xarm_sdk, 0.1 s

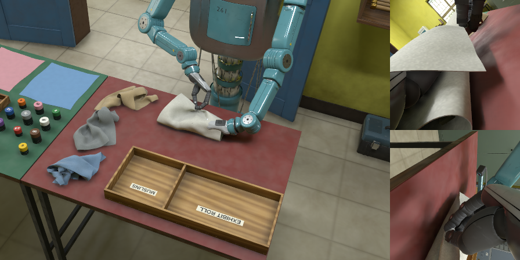R 435 -42 804, 71 -5 -71, 6 100 -1, 0, tips 14 46 122, 21 57 125, 5 51 122. L 523 14 733, 6 -45 -89, -12 88 -45, 30, tips 56 -104 74, 27 -144 97, 5 -153 102. Base. Camera 1761 282 2025, -69 -17 -70, -29 95 6
right.set_servo_cartesian([435.4, -42.0, 803.9, -179.4, 45.1, 177.1])
right.set_gripper_position(0)
right.move_thumb(13.9, 45.8, 121.7)
right.move_index(21.5, 56.6, 125.2)
right.move_middle(4.8, 51.0, 122.0)
left.set_servo_cartesian([522.8, 13.6, 732.9, -153.2, 0.0, -172.0])
left.set_gripper_position(265)
left.move_thumb(55.7, -103.6, 74.4)
left.move_index(26.8, -143.6, 96.7)
left.move_middle(4.7, -153.4, 102.3)
base.move(0.0, 0.0, 0.0)

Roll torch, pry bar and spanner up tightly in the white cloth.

right.set_servo_cartesian([436.1, -42.2, 803.0, -180.3, 44.8, 176.5])
right.move_thumb(17.3, 58.5, 116.0)
right.move_index(19.7, 44.3, 119.6)
right.move_middle(4.9, 50.2, 121.8)
left.set_servo_cartesian([523.7, 26.8, 734.4, -153.2, -0.1, -172.2])
left.set_gripper_position(257)
left.move_thumb(56.0, -104.2, 74.3)
left.move_middle(3.7, -152.3, 102.4)
base.move(0.1, 0.0, 0.0)
